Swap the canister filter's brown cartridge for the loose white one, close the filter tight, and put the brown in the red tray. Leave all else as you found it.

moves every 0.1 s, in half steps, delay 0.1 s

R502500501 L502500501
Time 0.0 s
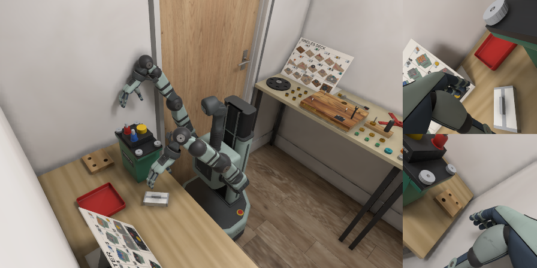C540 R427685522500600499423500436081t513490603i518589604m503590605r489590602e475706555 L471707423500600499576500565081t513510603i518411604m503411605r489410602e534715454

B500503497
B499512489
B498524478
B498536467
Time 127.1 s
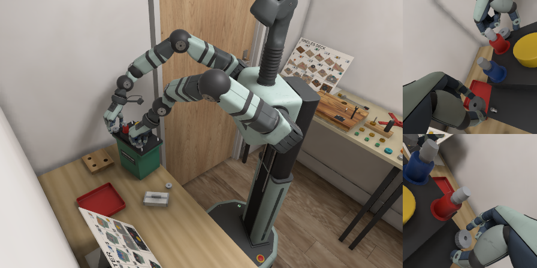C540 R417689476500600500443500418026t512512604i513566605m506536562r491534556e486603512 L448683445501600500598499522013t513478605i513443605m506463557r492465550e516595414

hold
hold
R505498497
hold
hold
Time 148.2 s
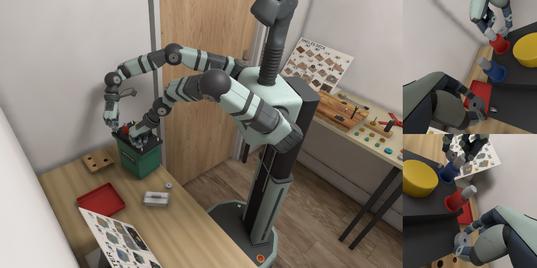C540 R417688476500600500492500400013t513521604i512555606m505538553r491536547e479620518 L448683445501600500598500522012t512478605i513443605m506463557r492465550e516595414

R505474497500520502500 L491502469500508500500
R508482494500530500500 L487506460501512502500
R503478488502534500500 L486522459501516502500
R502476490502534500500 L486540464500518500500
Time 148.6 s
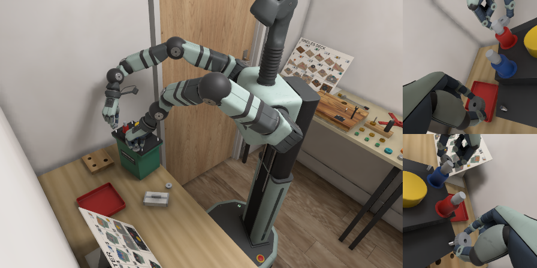C540 R417683476500600500478500402013t512521604i512555606m505538553r491536547e482611516 L446684439500600500599500515012t512478605i513443605m506463557r492465550e516595408

R512482528500534500500 L490554475500520500500
R521490571500536500500 L494562484500518502500
R529494598500534500500 L498564491500518502500
R532500601500532500500 L498562491500518500500
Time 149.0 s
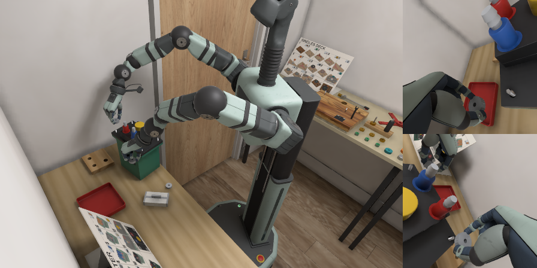C540 R419679481500600500453500412013t512521604i512555606m505538553r491536547e489599515 L443695433500600500600500501012t512478605i513443605m506463557r492465550e513602402

R527518587500534500500 L497562489502516500500
R522540569502534500500 L495564486502516500500
R512570542502534500500 L496566484500518500500
R506594518500534500500 L496566484500518500500
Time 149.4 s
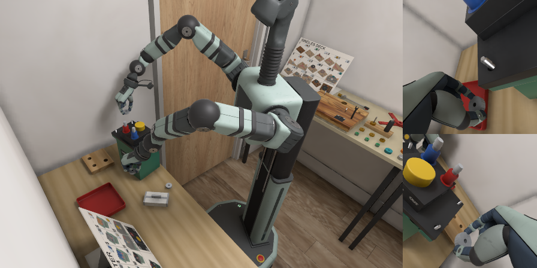C540 R425684501500600500432500427013t512521604i512555606m505538553r491536547e493592521 L442710431500600500599500488012t512478605i513443605m506463557r492465550e509612399

R506602508500532500500 L497564487502516500500
R506602508502532500500 L497562489501516502500
R507602506500532500500t502509498 L499560489500516502500
R507602506500532500500 L499558489500516500500
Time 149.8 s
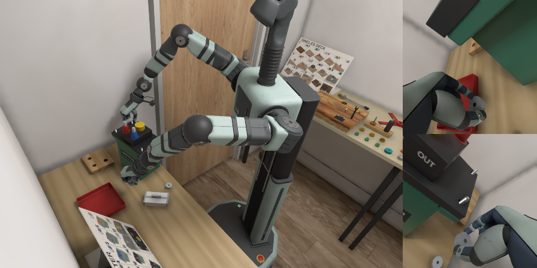C540 R425706504500600500415500447013t512521604i512555606m505538553r491536547e486602519 L440724428500600500597500475012t512478605i513443605m506463557r492465550e506624397

R506600508500532502500 L500550492500512500500
R506596508500530502500 L500540494502508500500
R505580505502522500500 L501530496
R504560501502514500500 L502522499
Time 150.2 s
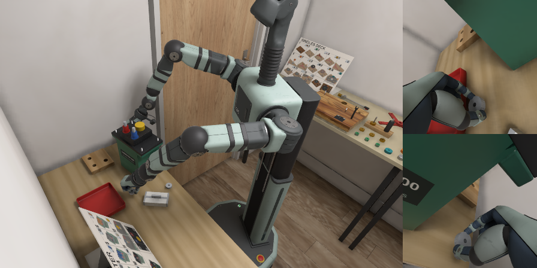C540 R426728506500600500405500468013t513521604i512555606m505538553r491536547e480618516 L439736426500600500594500465012t512478605i513443605m506463557r492465550e505634397

R504542499 L504516501500500502500
R504528501 L504512499
R502512500 L504508501
Lt501495498
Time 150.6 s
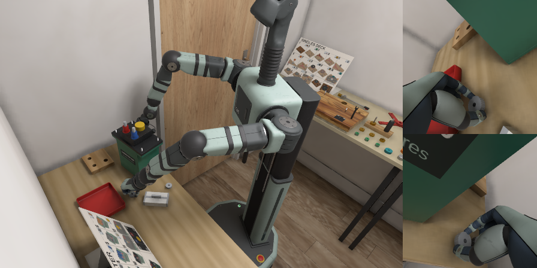C540 R426739507500600501403500474013t513521604i513555605m505538553r491536547e478627515 L439740426499600500594501465012t512478605i513443605m506463557r492465550e504638398

Ri502491497 Lt502494498i501506499
R502502499t501510498 Lt502493498i501507498m500500499r500500499
R500500500500500500500 L500500500500500500500t502492498i501508498m500500498
Rt501509498i501491498 Lr500499498
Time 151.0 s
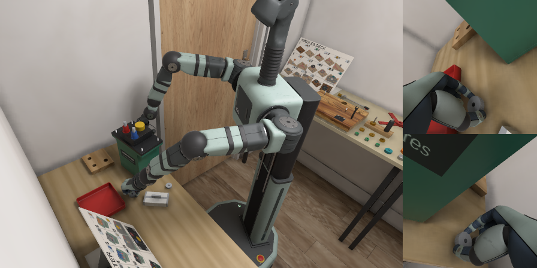C540 R426739507500600501403500474013t513521604i513555605m505538553r491536547e478627515 L439740426499600500594501465012t513478604i513443605m506463557r492465550e504638398

Li501507499m500500498
Lt500492499m500499498
Ri501492498 Lt500493499i501506499
Rt500504499i500497499 Lt500497499i500503499m500500501
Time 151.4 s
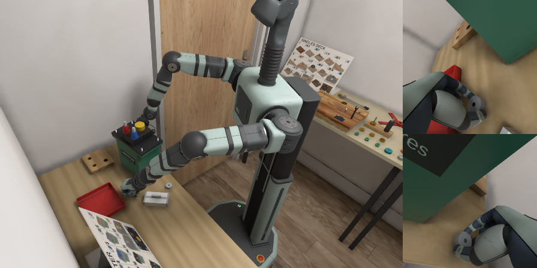C540 R426739507500600501403500474013t513521604i513555605m505538553r491536547e478627515 L439740426499600500594501465012t513477604i513443605m506462554r492464548e504638398

Rt500499500i500501500 Lt500500499i500500499
Lt500501500i500499500
Rt500499500i500501500 Lt500501500
Rt500499500 L504498499t500501500i500499500
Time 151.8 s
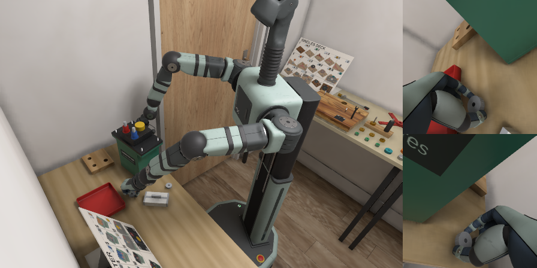C540 R426739507500600501403500474015t513520604i513557605m505538553r491536547e478627515 L439740426499600500594501465014t513479604i513442605m506463555r492464548e504638398

Rt500498500i500502500 Lt500502500i500498500
Rt500494500i500507500m500499502r500499502 Lt500506500i500494500m500500501r500501502
Rt500492500i500509500m500500505r500499504 Lt500508500i500493500m500501504r500501504
Rt500494500m500500506r500499504 Lm500500505r500502505
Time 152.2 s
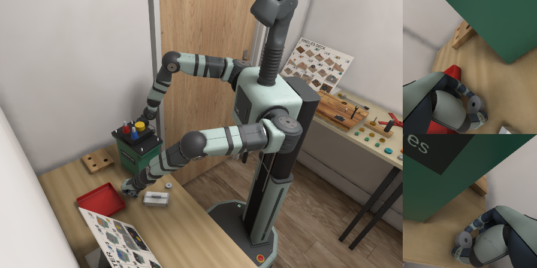C540 R426739507500600501403500474020t513516604i513561605m505537554r491535548e478627515 L439740426499600500594501465019t513482604i513438605m506463556r492464549e504638398

Rm500500505r500499505 Li500497500m500500505r500501504
Rm500500505r500499504 Lr500501504
Rm500499504r500499504 Lm499500502
R504492499r500500502
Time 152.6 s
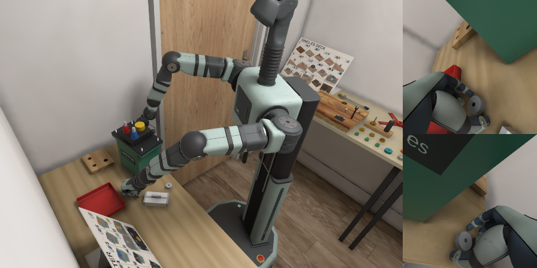C540 R426739507500600501403500474027t513512604i513566605m505537560r492534554e478627515 L439740426499600500594501465026t513487604i513434605m506463561r492466554e504638398

R504486499m500500501 L504500499m500500501
R504478499 L504500499500500498500
R504470499 L504498499
R502460500 L502482500
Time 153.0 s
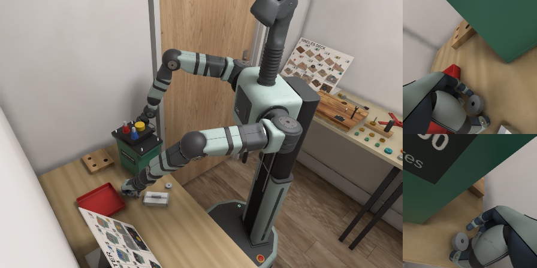C540 R426736507500600500403500474027t513512604i513566605m505537562r492534555e478625515 L440740426500600500594500465026t513488604i513434605m505463562r492466555e504638398

R503454503 L502464500
R503446503 L504442507500502500500
R505440505 L504420517500506502500
R505438505500498500500 L506406526500510502500
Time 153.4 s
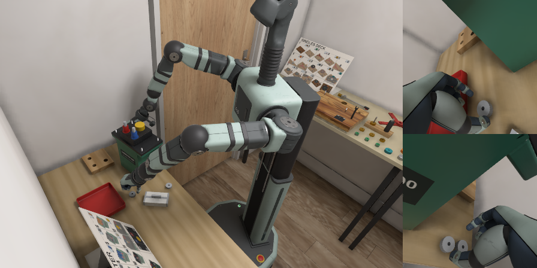C540 R427726507500600500403500474027t513512604i513566605m505537562r492534555e480616516 L440731427500600500593500464026t513488604i513434605m506463562r492466555e505631397

R505440505 L506400533500510500500
R505440505500498500500 L506398534500510498500
R505440505 L505398536500512498500
R503438505500498500500 L506398534498512500500
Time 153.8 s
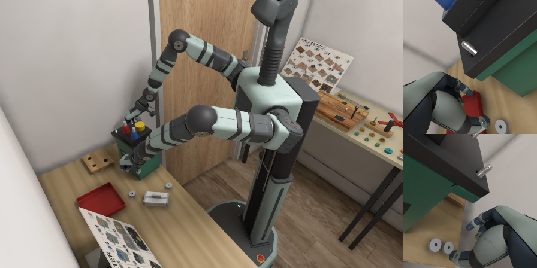C540 R427712508500600500404500473027t513512604i513566605m505537562r492534555e485605517 L440709434500600500590500457026t513488604i513434605m506463562r492466555e508614399

R505438505 L508396535500512500500
R505438505500498500500 L508396535500512500500e527448509
R505438505 L506396534500510500500
R505440503500498500500 L505398536500510500500
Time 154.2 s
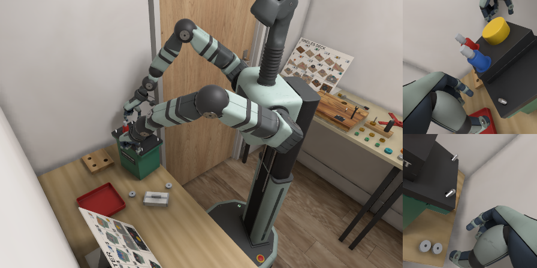C540 R428699510500600500404500472027t513512604i513566605m505537562r492534555e491595519 L441686443500600500586500449026t513488604i513434605m506463562r492466555e514600401

R505440503 L506402541500512500500
R503442505 L510426560500512500500
R503444505500498500500 L511458585500512500500
R503452505 L512496592500512498500
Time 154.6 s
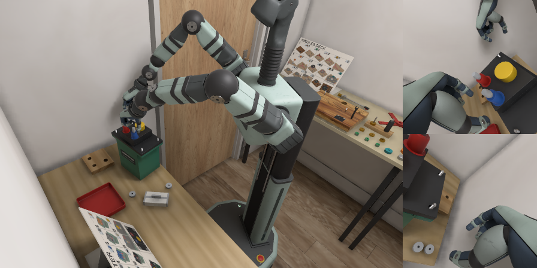C540 R428686511500600500404500471027t513512604i513566605m505537562r492534555e498587520 L442668454500600500581500442026t513488604i513434605m506463562r492466555e520591407

R503462505 L509526587500512500500
R504472501 L507538564500508500500
R502480499 L505534536502506500500
R503488497 L506518516
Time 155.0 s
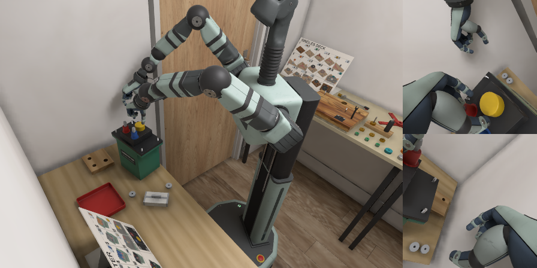C540 R429679512500600499405500470027t513512604i513566605m505537562r492534555e503582521 L444673471500600500577499436026t513488604i513434605m506463562r492466555e517594418

R505494497
hold
hold
L502500499
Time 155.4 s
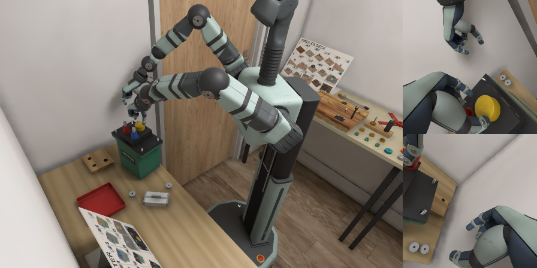C540 R429678511500600500405500470027t513512604i513566605m505537562r492534555e503581521 L444675473500600500576500435026t513488604i513434605m506463562r492466555e516596419

hold
R500498498
R500498498
L503500497
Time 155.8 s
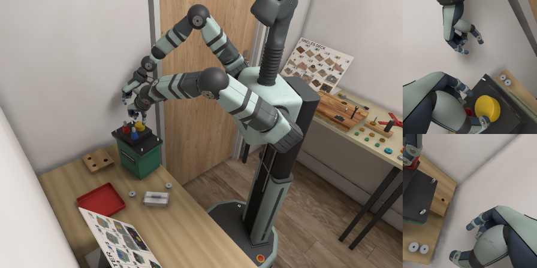C540 R428678512500600500405500470027t513512604i513566605m505537562r492534555e503582521 L444675473500600500576500435026t513488604i513434605m506463562r492466555e515596419

hold
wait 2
Lt499504501i500494500m500500503
Lt499516501i501481498m499493517r500500509
Lt499530495i503467491m498468533r498486531
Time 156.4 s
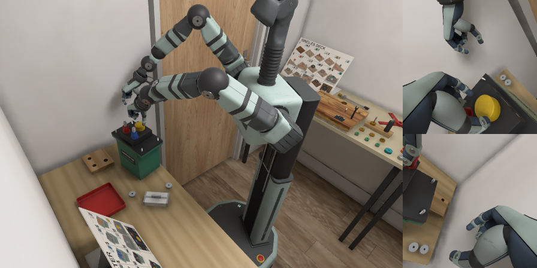C540 R428678512500600500405500470027t513512604i513566605m505537562r492534555e503582521 L444675472500600500576500435030t513490605i513431605m505463564r492466556e515596419

Lt499536487i505464486m498441529r497448540
Lt500529484i503474486m500433511r496432526
Li502486491m499452496r499436502
Lt501507493r501465490
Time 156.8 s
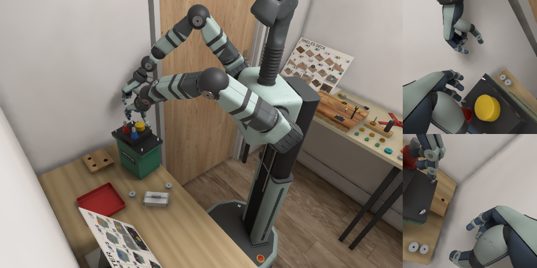C540 R428678512500600500405500470027t513512604i513566605m505537562r492534555e503582521 L444675472500600500576500435081t512528593i517393592m504402596r488413598e515596419

Lr502485492
Lt501500501i501501501m500500501r501499500
L503510497t500496504i501505504m500505504r500503503
L503524495t500492506i500508506
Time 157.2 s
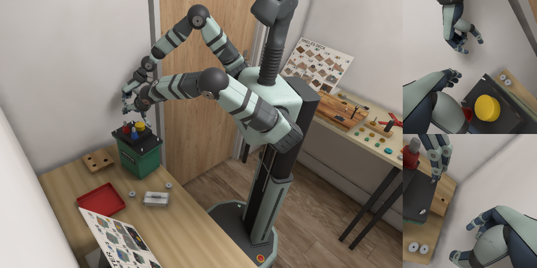C540 R428678512500600500405500470027t513512604i513566605m505537562r492534555e503582521 L444675472500600500576500435081t513531590i518390590m503390592r490391589e515596419

L504538493500498500500t500496503i500505504m500505504r500504504
L504546493t500498502i500504504m500505504r500504503
L503544495i500504503m500505504r500504504
L503532497t500499501r500503502
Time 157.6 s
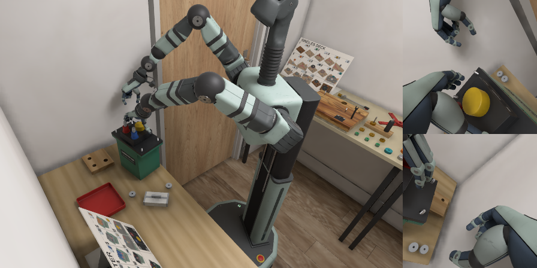C540 R428678512500600500405500470027t513512604i513566605m505537562r492534555e503582521 L444685471500600500577500436081t513526594i518397596m503397597r489396594e513600419

R502498499 L502524499t500497501
L502520499t500496502
L504514499t500490505i500507503m500504501
Lt500501500i500500501m500500499
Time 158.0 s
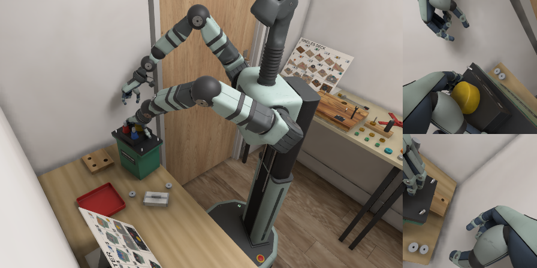C540 R428678512500600500405500470027t513512604i513566605m505537562r492534555e503582521 L444690471500600500577500436081t513523596i518400597m503400599r490399595e511603419

Lt500499501i500501500m500501500
Lt500505497i500497498m500498499
L503498497t500501500
Li500498499
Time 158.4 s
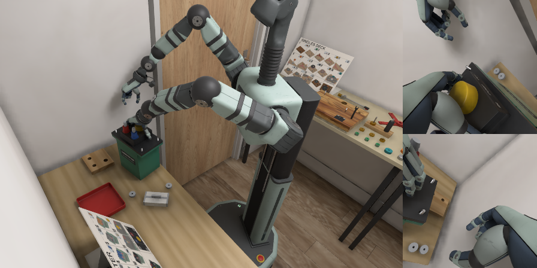C540 R428678512500600500405500470027t513512604i513566605m505537562r492534555e503582521 L444691471500600500577500436081t513522597i518401598m503400599r490399595e511603419

Lm500499500
L502496499
hold
hold
hold
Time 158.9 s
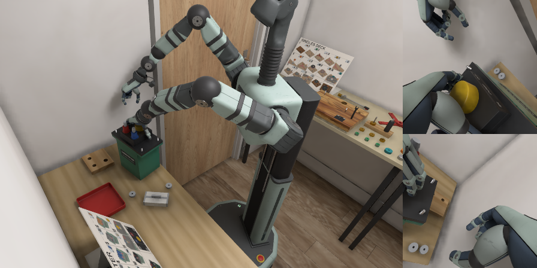C540 R428678512500600500405500470027t513512604i513566605m505537562r492534555e503582521 L444690471500600500577500436081t513522597i518399597m503399598r490399595e511603419

Lt500497502i500502502m500503502r500502502
Lt500494503i500504503m500505503r500504503
Li500505503m500505503r500505503
Li500505503m500505503r500506503
Li500501500m500504503r500505503
Lm500504503r500504503
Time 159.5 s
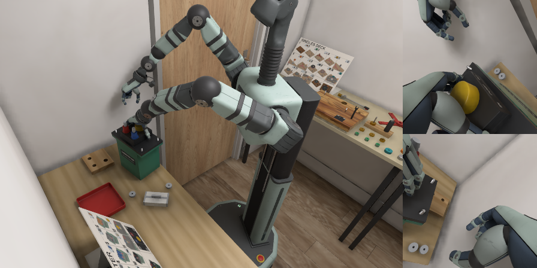C540 R428678512500600500405500470027t513512604i513566605m505537562r492534555e503582521 L444690471500600500577500436081t513516600i518402599m503404602r490404598e511603419

Lt500499500m500505502r500504503
Lt500498501m500506501r500501500
Lt500497502i500499500m500501500
Lt500496502r500500499
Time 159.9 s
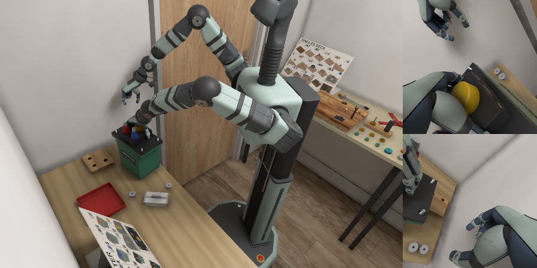C540 R428678512500600500405500470027t513512604i513566605m505537562r492534555e503582521 L444690471500600500576500436081t513515601i518403599m503408604r490407601e511603419

Lt500495502
Lt500489503i500506502m500504501r500501500
Lt500477504i500514505m500510502r500504501
Lt501464502i499521506m500515502r500506502
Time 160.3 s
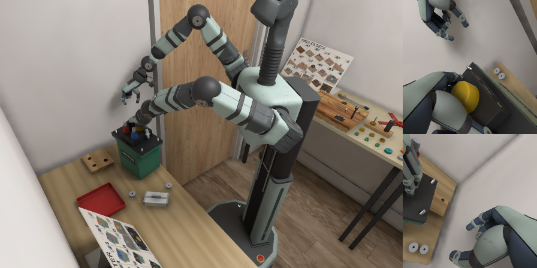C540 R428678512500600500405500470027t513512604i513566605m505537562r492534555e503582521 L444690471500600500576500436081t513510603i518403599m503407604r490406600e511603419

Lt501465501m500516501r500506502
Lr500506502
Lm500516501r500507502
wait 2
L503488497
L503474497
L502460499
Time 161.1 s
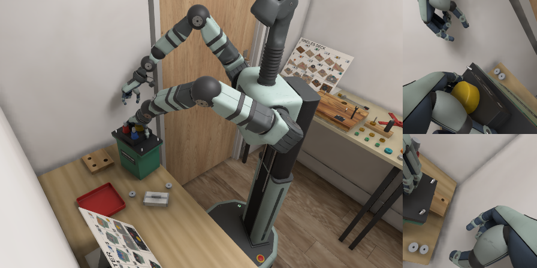C540 R428678512500600500405500470027t513512604i513566605m505537562r492534555e503582521 L444690471500600500576500435081t513506604i517406600m503408604r489408600e511603419

R507496496502498500500 L504450499
L507452498t499468500i501516504
R506496500500500500500 L507458496
L517472484e506488483
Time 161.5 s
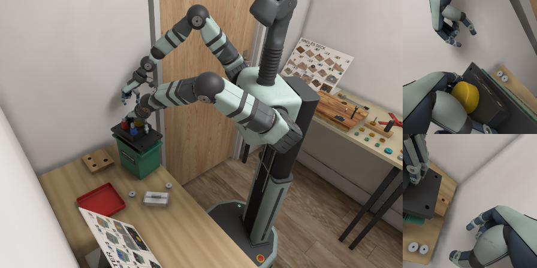C540 R428678511500600500405500469027t513512604i513566605m505537562r492534555e503582520 L444682471500600501576500435081t514506604i517406600m503408604r489407600e514599418

L527486468t497469500m500517501r501508502
L545494445500502502500
L560492426500504502500
L571492417498504501500t496470500i501518505
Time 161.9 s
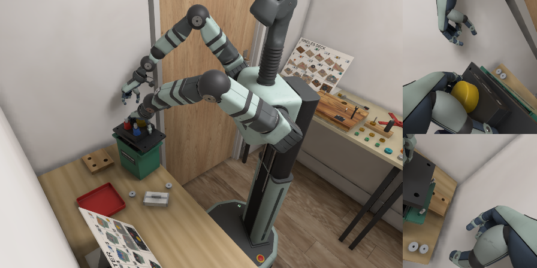C540 R428678512500600500405500469027t513512604i513566605m505537562r492534555e503582521 L449680465500600500576500435081t515505604i517405600m503407604r489407600e517594411

L573492415500504500500
L573494415500504500500
L571494417498504500500t495470500
L571494417498506500500
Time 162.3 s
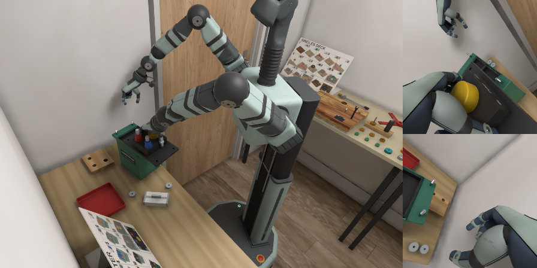C540 R428678511500600500405500469027t513512604i513566605m505537562r492534555e503582521 L465680446500600501574501433081t514505604i517405600m503407604r489407600e527587395

L571496417
L571504417500504502500t494470500
L568514418500504502500
L564532425498504500500
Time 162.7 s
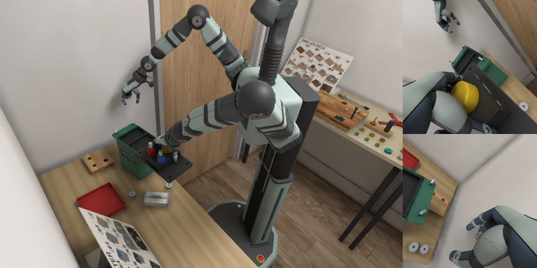C540 R428678512500600500405500469027t513512604i513566605m505537562r492534555e503582521 L480680428499600500572501431081t513505604i517405600m503407604r489407600e540585380

L558552432498504500500e528538437
L555562436498504500500
L555564436498504500500
L555562438500504500500
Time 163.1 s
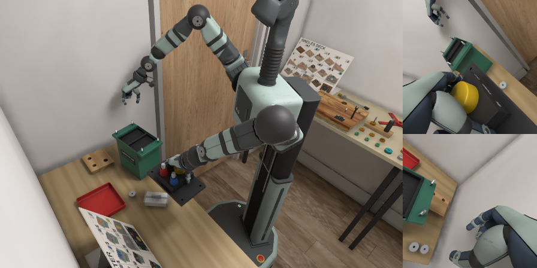C540 R428678511500600500405500469027t513512604i513566605m505537562r492534555e503582521 L493692412500600500570500428081t512505604i517406600m503407604r489407600e549592365

L555562438500504500500
L555562438498506501500t497471501i501517505m500518502r501510503
L554562439
L554562439500504500500
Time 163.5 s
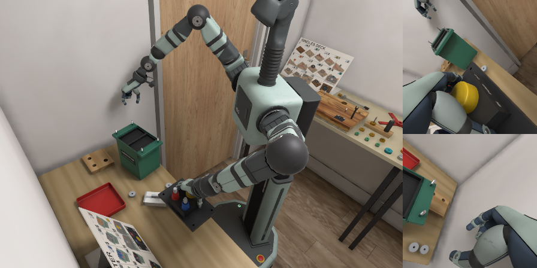C540 R428678511500600500405500469027t513512604i513566605m505537562r492534555e503582521 L504707397500600500567500426081t511506604i517406600m503407604r489407600e556603354

L553562437500504500500
L555562438498504500500
L552560441498504501500
L542556455
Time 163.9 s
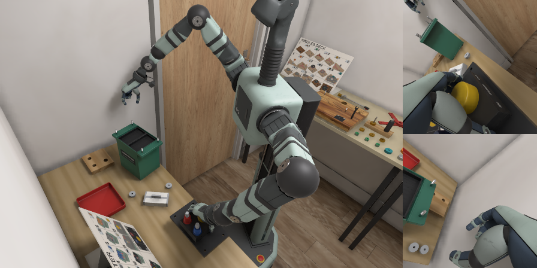C540 R428678511500600500405500469027t513512604i513566605m505537562r492534555e503582521 L516723383500600501565500424081t511507604i518407600m504408605r490408601e562614348

L531548469
L514534487t499470501i501515504r500510503
L504522499
L501508504
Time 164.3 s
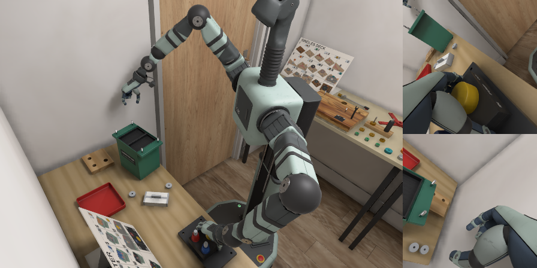C540 R428678511500600500405500469027t513512604i513566605m505537562r492534555e503582521 L523735375500600500564500423081t511507603i518407600m504408605r490408601e565623345

L501500502
L501496502498502500500
hold
hold
